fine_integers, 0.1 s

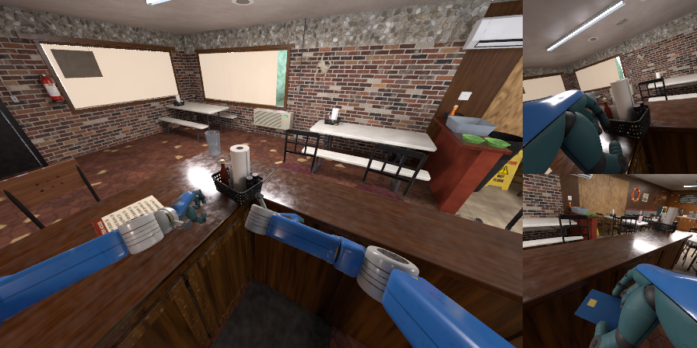R 634 -98 1142, 57 1 -82, 1 -100 0, 30, tips 16 16 108, 16 78 108, 7 44 63. L 598 192 1251, 46 -45 -77, -89 -19 -42, 18, tips 17 -24 106, 17 -70 107, 6 -44 74. Base. Head 0 31. Camera 146 0 1672, 85 0 -52, 0 -100 0
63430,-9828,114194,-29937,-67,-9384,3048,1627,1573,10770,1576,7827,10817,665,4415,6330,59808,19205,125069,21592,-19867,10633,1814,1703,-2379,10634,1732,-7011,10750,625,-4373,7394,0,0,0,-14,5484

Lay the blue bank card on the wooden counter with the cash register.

63337,-9725,114262,-29949,-70,-9422,1538,1571,1977,10685,1601,7428,10780,663,4416,6321,59695,19294,125119,21588,-19857,10662,1829,1697,-2323,10598,1730,-7017,10744,627,-4397,7329,-1084,-2647,-1127,-9,5484
